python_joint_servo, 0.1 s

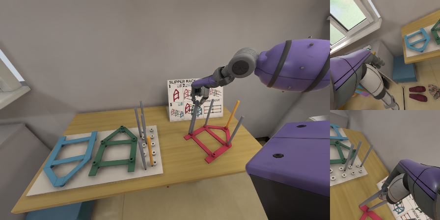R joints 67 104 -47 120 89 -46 15, 417 -403 298, 5 1 -100, 99 14 5, 2, tips 15 34 124, 16 57 126, 6 45 62, -10 42 56. L joints -1 60 72 125 83 -105 7, 295 456 366, 0 0 -100, -100 0 0, 96, tips 15 12 123, 21 -106 124, 4 -106 125, -13 -107 122. Torso joints 470. Base. Head -34 38. Camera 139 -48 591, 65 -44 -62, -56 -83 0
right.servo_j([1.177, 1.816, -0.828, 2.088, 1.546, -0.806, 0.266])
right.gripper.move(0.002)
right.move_thumb(0.015, 0.034, 0.124)
right.move_index(0.016, 0.057, 0.126)
right.move_middle(0.006, 0.045, 0.062)
right.move_ring(-0.010, 0.042, 0.056)
left.servo_j([-0.024, 1.055, 1.252, 2.186, 1.450, -1.835, 0.126])
left.gripper.move(0.096)
left.move_thumb(0.015, 0.012, 0.123)
left.move_index(0.021, -0.106, 0.124)
left.move_middle(0.004, -0.106, 0.125)
left.move_ring(-0.013, -0.107, 0.122)
torso.move(0.470)
base.move(0.000, 0.000, 0.000)
head.move(-0.593, 0.663)

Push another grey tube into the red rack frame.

right.servo_j([1.214, 2.001, -0.969, 2.108, 1.707, -0.680, 0.118])
right.gripper.move(0.000)
right.move_thumb(0.016, 0.046, 0.121)
right.move_index(0.018, 0.045, 0.121)
right.move_middle(0.006, 0.044, 0.063)
left.servo_j([-0.024, 1.056, 1.252, 2.186, 1.450, -1.835, 0.126])
